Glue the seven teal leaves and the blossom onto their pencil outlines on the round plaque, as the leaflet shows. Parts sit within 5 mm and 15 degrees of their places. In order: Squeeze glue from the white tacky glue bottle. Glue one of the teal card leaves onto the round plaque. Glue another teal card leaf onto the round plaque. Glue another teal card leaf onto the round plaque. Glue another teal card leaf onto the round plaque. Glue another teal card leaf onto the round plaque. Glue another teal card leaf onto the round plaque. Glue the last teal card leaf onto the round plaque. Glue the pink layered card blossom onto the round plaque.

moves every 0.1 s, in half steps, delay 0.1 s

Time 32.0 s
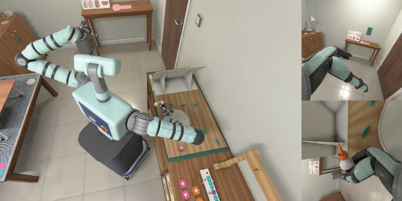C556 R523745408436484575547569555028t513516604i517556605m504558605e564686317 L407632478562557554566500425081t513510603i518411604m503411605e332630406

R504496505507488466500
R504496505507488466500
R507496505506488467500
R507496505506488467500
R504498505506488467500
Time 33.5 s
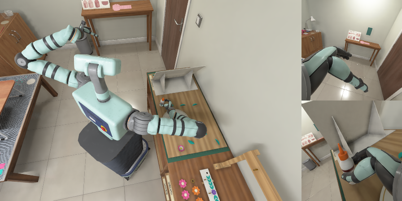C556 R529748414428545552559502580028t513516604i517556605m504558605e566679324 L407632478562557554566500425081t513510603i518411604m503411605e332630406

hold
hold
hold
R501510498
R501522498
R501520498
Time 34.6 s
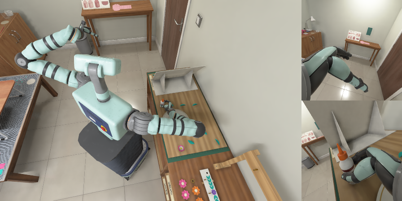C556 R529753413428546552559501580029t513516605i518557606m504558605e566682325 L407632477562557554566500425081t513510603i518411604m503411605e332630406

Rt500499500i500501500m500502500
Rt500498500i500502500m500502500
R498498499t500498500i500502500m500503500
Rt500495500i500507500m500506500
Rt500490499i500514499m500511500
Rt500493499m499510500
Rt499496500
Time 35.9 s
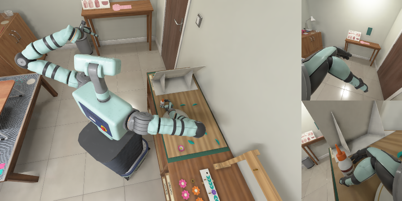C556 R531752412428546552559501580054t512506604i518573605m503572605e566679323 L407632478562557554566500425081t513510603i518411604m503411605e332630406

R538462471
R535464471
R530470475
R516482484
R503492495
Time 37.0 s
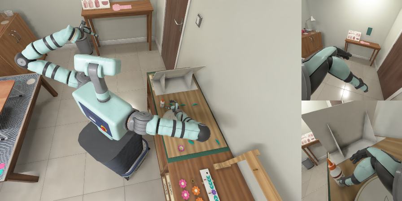C556 R541743405428546552559501580055t512504605i517576606m503566603e565670316 L407632477562557554566500425081t513510603i518411604m503411605e332630406

Rt500486499i496513498m501471467
Rm503483468
Rt501495499
hold
Rm500500497
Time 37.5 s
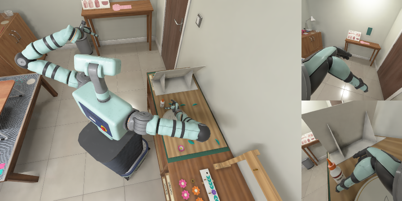C556 R541743405428546552559501580060t513490603i513589604m505537565e565670316 L407632477562557554566500425081t513510603i518411604m503411605e332630406

R500498500t500503501i500498501m500500498
R502504504498504499500t500508501i500492501
R504510508495508497500t500511501i500489501
R506510509494510498500t500513500i500489500
R509508509494510498500t500511500i500488500
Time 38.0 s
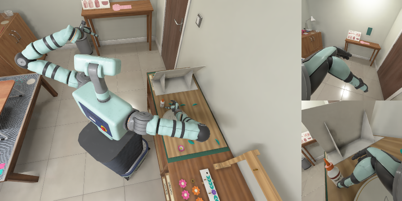C556 R542746407431548554563503577044t513501605i513578605m505537562e566672316 L407632478562557554566500425081t513510603i518411604m503411605e332630406

R513506507493510495500t500511500i500487500
R514506508493510495500t500513500i500487500
R514504508495510494500t500512500i500488500
R514504508495510494500t500509500i500488500
R514504505496510492500t500508500i500493500
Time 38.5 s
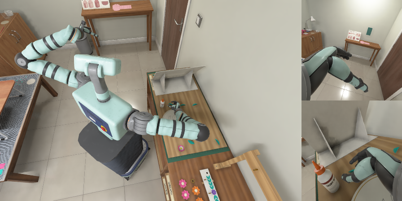C556 R546748409439554558570504571017t513518605i513559605m505537562e566673317 L407632477562557554566500425081t513510603i518411604m503411605e332630406

R514502505497510490500t500503500i500495500
R512500504499508492500t500504500i500497500
R510500503500506490500t500501500i500499500
R510500503499504487500t500506499i501495499m500500499
R509502501499504487500t500501500i500499500m499500500
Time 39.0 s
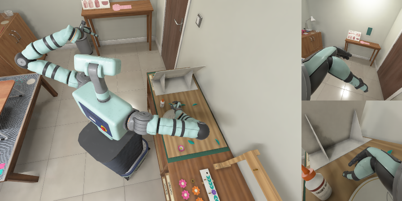C556 R550750411447559560575499566010t513523605i513554605m505537562e566672319 L407632477562557554566500425081t513510603i518411604m503411605e332630406

R504502501501502488500t500505499i500496499m500500499
R503500500502500487500t499501500i499502500m500500501
R504498498502500487500
R504500498501500488500
R504500498501498488500
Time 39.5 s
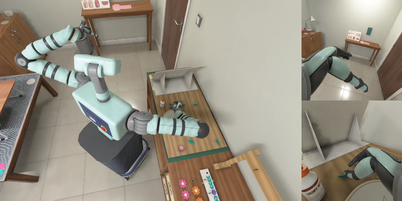C556 R552751411456565562575489566006t512526604i513553605m505537563e566672321 L407632477562557554566500425081t513510603i518411604m503411605e332630406

R503500495504496488500
R505502493504496488500
R505502493501496488500
R503502492501496488500
R503502492503496490500
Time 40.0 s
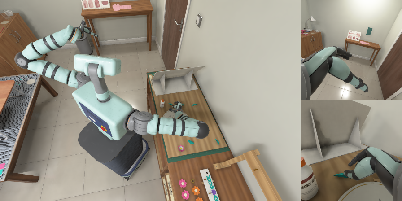C556 R554752410460568561571480568007t512526604i513553605m505537563e566673321 L407632477562557554566500425081t513510603i518411604m503411605e332630406

R502500494502498494500
hold
hold
hold
R490512510
R482528522500498500500
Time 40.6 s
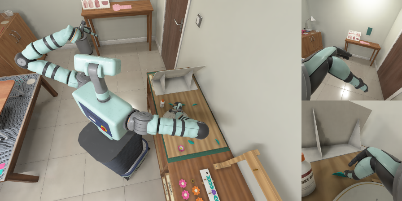C556 R554753409462569562569477568007t512526604i513553605m505537563e566675321 L407631477562557554566500425081t513510603i518411604m503411605e332630406

R481530523
R483524520498498499500
R487518515
R491512509
R495504504
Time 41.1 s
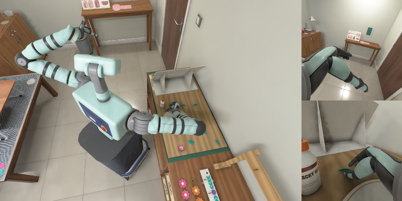C556 R550760415461570560568477570007t512526604i513553605m505537563e566681328 L407632478562557554566500425081t513510603i518411604m503411605e332630406

R497500500499500502500t500499500
hold
Rt499501500i500499500
Rt499503500i500497500
hold
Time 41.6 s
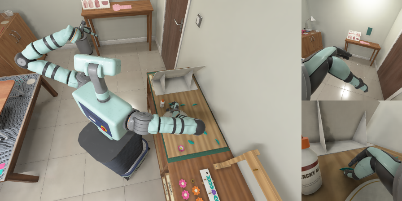C556 R549761415461570560568478570004t514528604i513552605m505537563e566681328 L407632478562557554566500425081t513510603i518411604m503411605e332630406

Rt499503500i500496500
Rt499503500i500496500
Rt499503500
Rt499503500i500496500
Rt499503500i500496500
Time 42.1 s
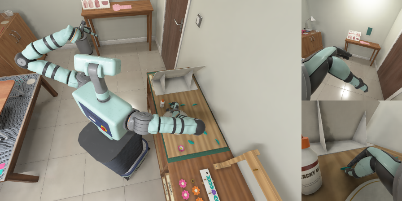C556 R549761416461570560568478570000t513532604i513547605m505537563e566681328 L407632477562557554566500425081t513510603i518411604m503411605e332630406

Rt500503500i501496500
Rt500503501i501496500
Rt500501499i500497499m500500499
Rt500504498i500495498m500500497
Ri501495498
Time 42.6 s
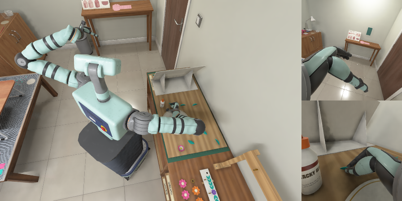C556 R549761415461570560568478570000t513533605i514543605m505537562e566681328 L407632477562557554566500425081t513510603i518411604m503411605e332630406

Rt501509498i501495498m500500497
Rt501508498m500500497
hold
Rm500500497
R500496497
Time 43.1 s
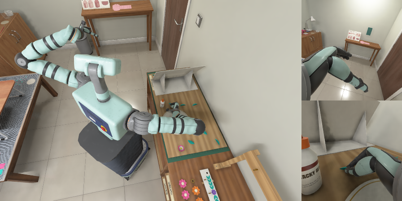C556 R549761415461570560568478570000t513533605i514542605m505537557e566681328 L407632477562557554566500425081t513510603i518411604m503411605e332630406

R503484495504496501500
R509472491508490499500i501497499e502484487
R516474484513484499500t501507498i500498499
R521482478517476500500m500500501
R523488472519472501500
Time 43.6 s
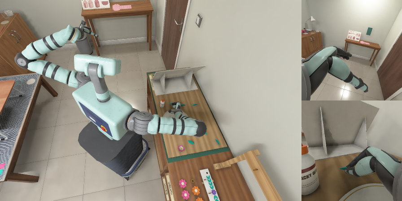C556 R552757413456565561561472574000t513533605i514542605m505537556e566679325 L407632478562557554566500425081t513510603i518411604m503411605e332631406

R521490471516470502500
R519492470513468502500
R522492466509466501500
R525492461503466502500
R528492454499466502500
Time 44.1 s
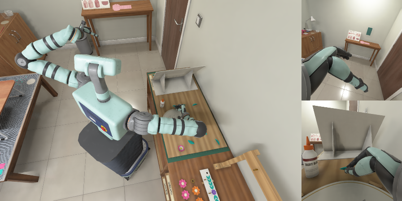C556 R558754404438558553538463585000t513533605i514542605m505537557e566679324 L407632477562557554566500425081t513510603i518411604m503411605e332631406

R534494446494468498500
R540498440489470495500t501508497
R544500435486472492500t501509497i500497499
R545502434485474490500
R538500441485478490500m500500499
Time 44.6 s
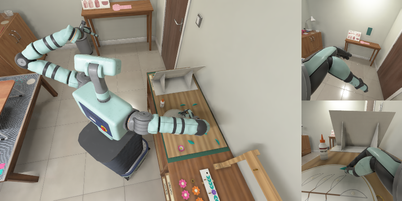C556 R570755386428565525507472596000t513533605i514542605m505537557e566678326 L407631477562557554566500425081t513510603i518411604m503411605e332631406

R525500454487484491500
R512498477
Rt502508498
R498496499t501507498i500497499
Rm500500501
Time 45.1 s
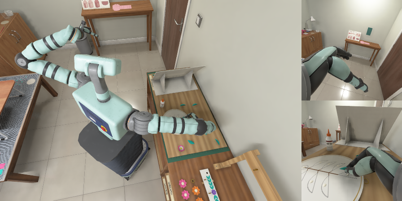C556 R574755379430569516500477597000t513534605i514543605m505537556e566677326 L407631477562557554566500425081t513510603i518411604m503411605e332631406

R498500499498498499500
R497510500492496497500
R496520502486494495500
R497518500488496496500
R498512499491498499500t501505498i500498499
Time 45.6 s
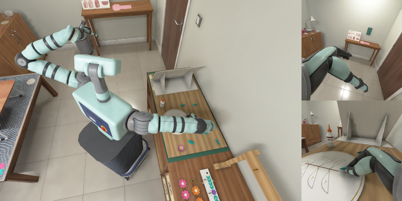C556 R574759379431572509496484599000t513534605i514543605m505537557e566678329 L407631477562557554566500425081t513510603i518411604m503411605e332631406

R498506499t500502500i500499500
Rt500499500i500501500
Rt500499500
Rt500498500i500502501
Rt500497500i500504501
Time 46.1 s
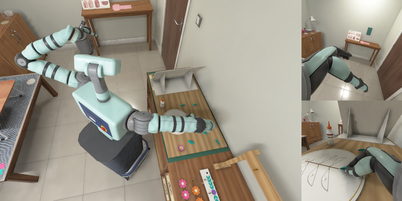C556 R574760379431572507495487599000t513532605i514543606m505537557e566679330 L407632477562557554566500425081t513510603i518411604m503411605e332631406

Rt500494500i499509501m500500501
Rt499490499i498510499m500500503
Rt499489499i499507499m500500504
Rt498490499m500500502
Rt498493500i500501500m500500502
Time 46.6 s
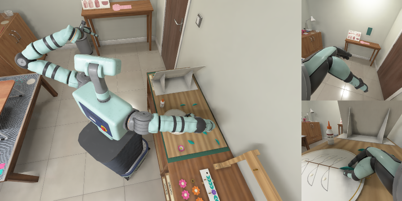C556 R574760379431572507495487599009t514523603i513553605m505537560e566679330 L407632477562557554566500425081t513510603i518411604m503411605e332631406

hold
Rt498497501m500500502
hold
Rt498498501
Rt498499501
hold
R498496499t498499501
R505478496t497500501
R515460496500502500500e502472497
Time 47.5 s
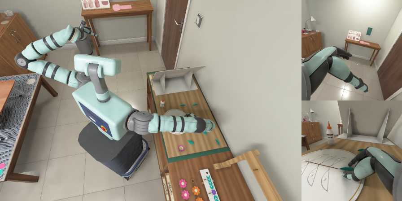C556 R575759379431572507495487599011t512521605i513553605m505537562e566678330 L407632477562557554566500425081t513510603i518411604m503411605e332631406

R523468512502514504500t500503500
R529488531506528509500t502504499
R529500538506534512500
R524502535507536510500
R519502528506536509500
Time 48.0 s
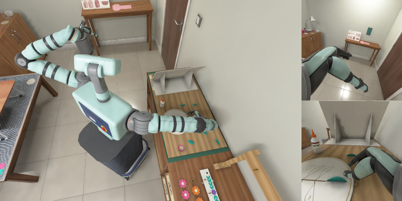C556 R581755386429567523517484597007t513525604i513553605m505537562e566679330 L407631477562557554566500425081t513510603i518411604m503411605e331630406

R517500524506536509500
R514498522507538507500
R510498520507538507500
R508498516505538506500
R508496516505538506500
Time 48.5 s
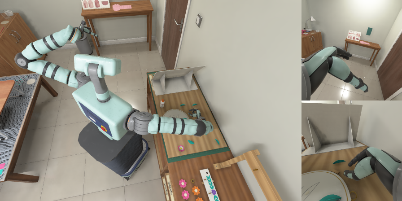C556 R586755393437559550550481585007t513526604i513553605m505537562e566680326 L407631477562557554566500425081t513510603i518411604m503411605e331631406

R504496515505536506500
R503498512504536505500
R503496512503536507500
R503496510504536508500e497496480
R503496510505538506500e497502483
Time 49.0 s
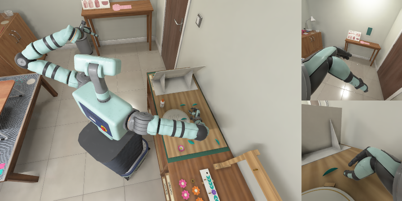C556 R588755398455554571577483561007t513526604i513553605m505537562e566678319 L407631477562557554566500425081t513510603i518411604m503411605e332630406

R500496510504538505500e497504483
R500494510504536505500
R501494508503536507500
R500494507503538507500
R497496508503538507500
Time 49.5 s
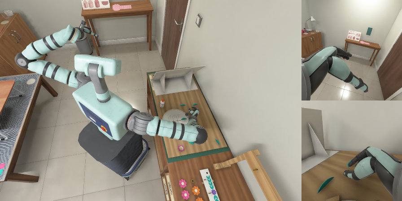C556 R590754401482549585596488527007t513526604i513553605m505537562e565679315 L407631477562557554566500425081t513510603i518411604m503411605e332631406

R498496506503538507500
R498496506503536507500
R500496507503536507500
R498496506503538507500
R498496506503538507500
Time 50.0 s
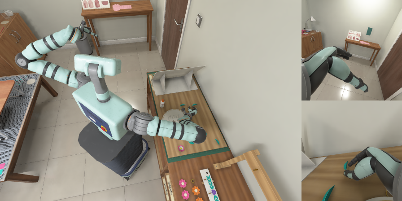C556 R591754403507547588600494496007t513526604i513553605m505537562e565682317 L407632477562557554566500425081t513510603i518411604m503411605e332631406

R498498506501538508500
R497496505501538508500
R497496505501536508500e499518529
R498496506503536507500
R500496507504538508500
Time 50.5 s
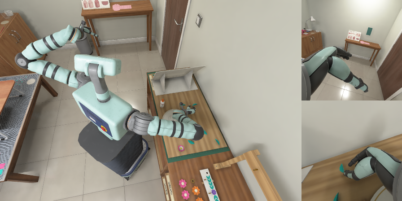C556 R591754405533547582592502462007t513526604i513553605m505537562e565687323 L407632477562557554566500425081t513510603i518411604m503411605e332631406

R500496507503538510500
R498496506501536508500
R498494506503536507500
R501496506504538508500
R503496507503538510500
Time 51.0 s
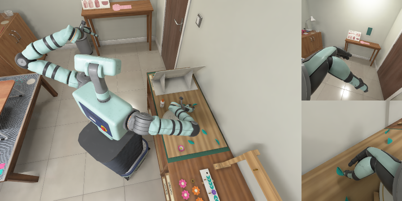C556 R592753406557549565570511430007t513526604i513553605m505537562e562696332 L407632477562557554566500425081t513510603i518411604m503411605e332631406

R501496508501536508500
R501496508501536508500
R504498508503536510500
R507498510504536508500
R508498513504536508500
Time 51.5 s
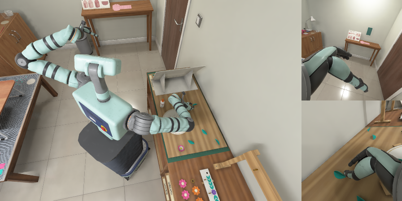C556 R593754408571554546544517412007t513526604i513553605m505537562e559701341 L407632478562557554566500425081t513510603i518411604m503411605e332631406

R508498516503536510500
R511498515503534510500
R507498510504522505500
R500498503502508501500
R500496497
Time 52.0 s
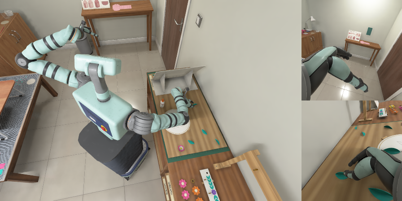C556 R596754411577558527517522404007t513526604i513553605m505537562e554705353 L407632478562557554566500425081t513510603i518411604m503411605e332631406

hold
hold
hold
R517516507
R534534514
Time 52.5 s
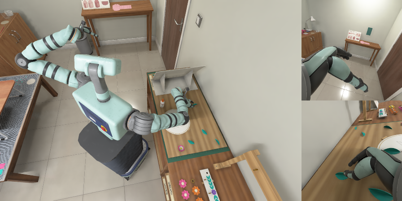C556 R598756412577558527517522404007t513526604i513553605m505537562e553705355 L407632477562557554566500425081t513510603i518411604m503411605e332631406

R532530513
R521520508502498501500
R510508503
R501500498
hold
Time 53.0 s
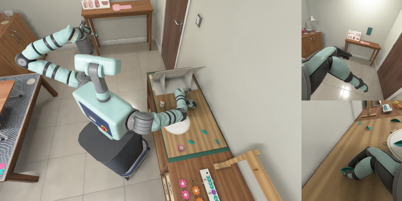C556 R603761414577558528518522404007t513526604i513553605m505537562e551705360 L407632478562557554566500425081t513510603i518411604m503411605e332631406

Rt500501500i500498500
Rt500504500i500496500
Ri500495500
Rt500504500i501495500
Rt500504500i501495500
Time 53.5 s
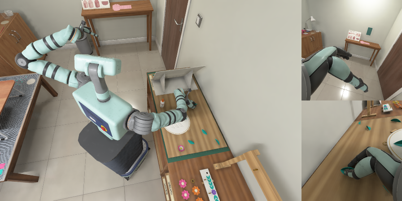C556 R603761414577558528518522404001t513529604i513549605m505537562e551705360 L407632478562557554566500425081t513510603i518411604m503411605e332631406

Rt500504500i501495500
Rt500504500i501495500
Rt500504500i500496499
Rt500502500i500498499
Rt500504498i500495498m500500499
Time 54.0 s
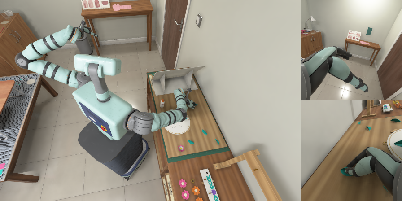C556 R603761414577558528518522404000t513533605i514544606m505537562e551705359 L407632478562557554566500425081t513510603i518411604m503411605e332631406

Rt500505498i501494498m500500497
hold
Rm500500497
R498496499m500500497
R496484495497494498500
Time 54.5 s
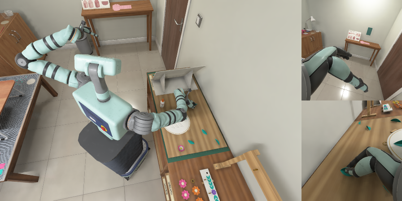C556 R603761414577558528518522404000t513533604i514543605m505537559e551705359 L407632478562557554566500425081t513510603i518411604m503411605e332631406

R491474491495488494500
R483478486493480490500
R480486480490472486500m500500498
R479490478492468484500
R479490478493466485500
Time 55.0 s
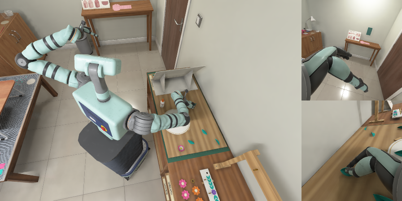C556 R598757411575552540540513409000t513533604i514543605m505537556e556704348 L407632478562557554566500425081t513510603i518411604m503411605e332631406

R477490476493466485500
R477490476493466485500
R479492475497466488500
R480490473499466487500
R481490472498466489500
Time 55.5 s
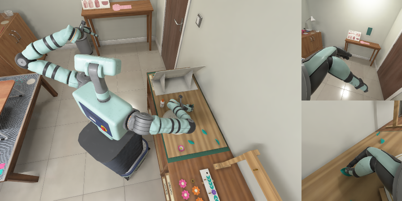C556 R593755406566546559566503425000t513533604i514543605m505537555e560701337 L407632478562557554566500425081t513510603i518411604m503411605e332631406

R479492470499464492500
R479492470500464493500
R481492469500464493500
R479492468501462496500
R480492466501462498500
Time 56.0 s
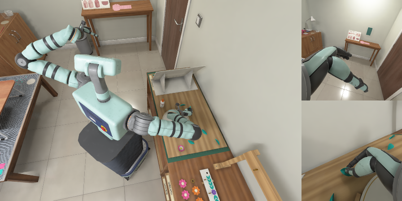C556 R586753398542542580589496455000t513533604i514543605m505537555e564690322 L407632477562557554566500425081t513510603i518411604m503411605e332631406

R480492466501464498500
R480494466502464501500
R480496466499462504500
R481496464497462505500
R481496464495464507500e496454468
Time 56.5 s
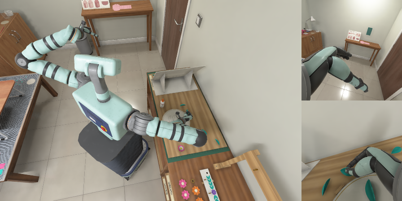C556 R580752390515543589599498485000t513533604i514543605m505537555e564681312 L407632477562557554566500425081t513510603i518411604m503411605e332631406

R481496464496464509500e495454472
R481498464494464508500
R480500466491464509500
R480500466490464510500
R482500467487466511500
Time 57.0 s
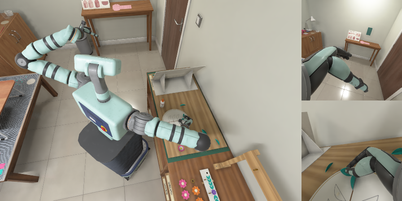C556 R573753380481548586598506518000t512533604i514543605m505537555e562670304 L407632477562557554566500425081t513510603i518411604m503411605e332631406

R482502467485466511500
R482504467485466511500
R482506470483468510500t502505498
R484506474483472507500
R492502484488482503500
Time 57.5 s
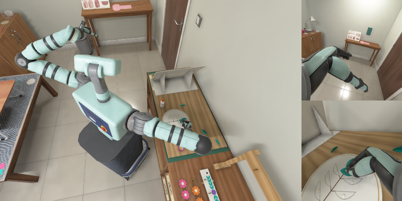C556 R566756370450557565586521547000t513533604i514543605m505537555e560662298 L407632477562557554566500425081t513510603i518411604m503411605e332631406

hold
hold
hold
hold
R498510499
R497522498499500502500
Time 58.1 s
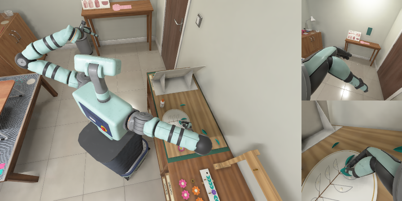C556 R566756369448558563584522549000t513533604i514543605m505537555e560662298 L407632477562557554566500425081t513510603i518411604m503411605e332631406

R497520498
R498514499t500504499i500497499
R500506500t500501500i500499500
Rt500499500i500501500
Rt500499500i500501500
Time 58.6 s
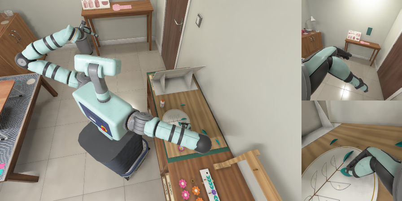C556 R566761369448558562584523549000t513533604i514543605m505537555e561665301 L407632477562557554566500425081t513510603i518411604m503411605e332631406

Rt500498500i500502500
Rt500498500i499505500
Rt500494500i498512501m500500501
Rt500493500i498516500m500500504
Rt500495500i499512500m500500505
